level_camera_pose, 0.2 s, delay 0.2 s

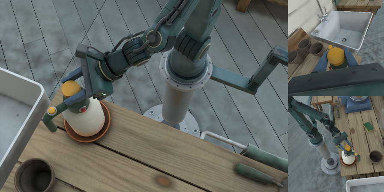R -191 736 312, -80 57 -19, -23 0 97, 47. Camera 1003, 0 93 37, 100 0 0
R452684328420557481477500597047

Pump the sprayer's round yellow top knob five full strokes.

R452678328420558481477500597037
